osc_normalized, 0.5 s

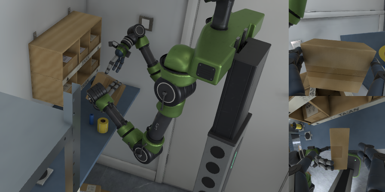R 552 -89 320, 21 40 -89, 15 -91 -38, 107, tips 0 -63 145, 12 61 147, -12 61 147. L 505 -26 205, 10 -93 -35, 18 37 -91, 126, tips 0 89 136, 12 -87 139, -12 -86 139. Base. Camera -300 1294 1320, 35 -74 -57, -86 -49 11

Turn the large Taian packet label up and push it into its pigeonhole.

[0.000, 0.000, 0.000, 0.000, 0.000, 0.000, -0.70, 0.000, 0.000, 0.000, 0.000, 0.000, 0.000, 0.000, 0.000, 0.000, 0.000, 0.000, 0.000, -0.003, -0.013, -0.006, -1.00, 0.000, 0.000, 0.000, 0.000, 0.000, 0.000, 0.000, 0.000, 0.000, 0.000, 0.000, 0.000]
